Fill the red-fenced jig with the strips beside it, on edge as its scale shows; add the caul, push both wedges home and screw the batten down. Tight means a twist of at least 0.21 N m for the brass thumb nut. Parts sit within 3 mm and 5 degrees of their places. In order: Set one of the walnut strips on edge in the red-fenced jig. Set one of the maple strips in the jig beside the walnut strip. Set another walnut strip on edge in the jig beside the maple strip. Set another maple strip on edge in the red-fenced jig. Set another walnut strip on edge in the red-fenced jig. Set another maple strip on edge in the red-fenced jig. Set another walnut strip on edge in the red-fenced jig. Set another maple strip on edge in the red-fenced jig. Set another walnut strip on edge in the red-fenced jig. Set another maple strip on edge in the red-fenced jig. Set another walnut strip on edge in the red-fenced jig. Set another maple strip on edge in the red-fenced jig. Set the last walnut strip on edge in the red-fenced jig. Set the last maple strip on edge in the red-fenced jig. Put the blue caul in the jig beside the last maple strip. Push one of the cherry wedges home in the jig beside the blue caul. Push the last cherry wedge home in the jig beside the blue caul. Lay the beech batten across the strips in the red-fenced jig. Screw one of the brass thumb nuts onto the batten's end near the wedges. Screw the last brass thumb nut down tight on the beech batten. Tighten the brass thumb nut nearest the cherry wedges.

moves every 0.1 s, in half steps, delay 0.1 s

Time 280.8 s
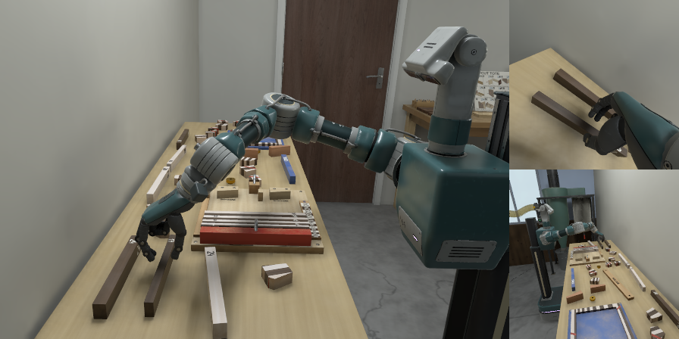C519 R455612443500600501400500501030t515524624i524569626m506570626r490540566l479539559e517555516

R500530500t500505500i500494500m500494500
R501526498t500505500i500494500m500494500e498510499
R503518499i500494500m500494500
Rt500504500i500493500m500494500
Rt500500499i500497499m500499499
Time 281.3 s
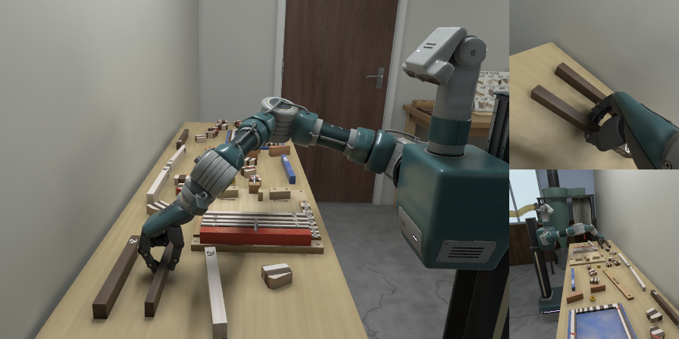C519 R454619443499600500400499501015t515531625i524561626m506561626r490540566l479539559e516558516

Rt500507498i499496498m500498498r500500499
Rt501513496i499495497m500496497r500500497l500500498
Rt501517496i498493498m500494498
R501494498t501515496r500500497l500500497
R501486498i498492498m499494498r500500497
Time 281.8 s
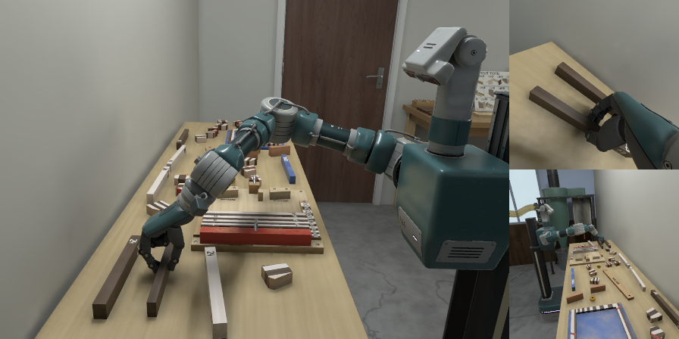C519 R454619443500600500400500501012t515532624i524559626m507560625r490540564l479539557e516558516

R503468499m499493497r500500497l501501498
R503448499t502513496i499492497r500500497l501501498
R500426500499498502500
R499414504499492504500r500500497l500500498e514462509
R494422517499480510500
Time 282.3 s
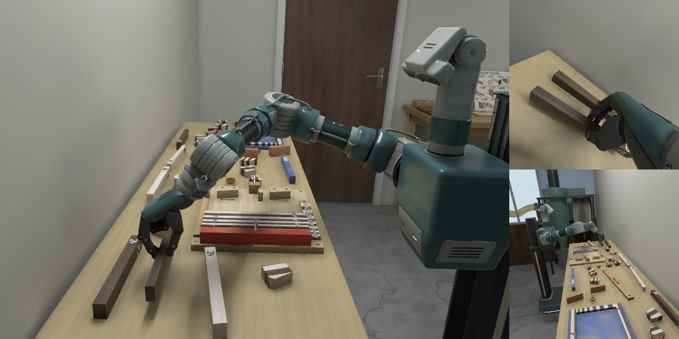C519 R454606443499600500400499500012t515532624i524559626m506560625r490540560l479540554e519551517

R488438528499470515500r500501498l500500498
R488468528499472515500
R492488518499478510500
R497498508498488506500r499501499l500501499
hold
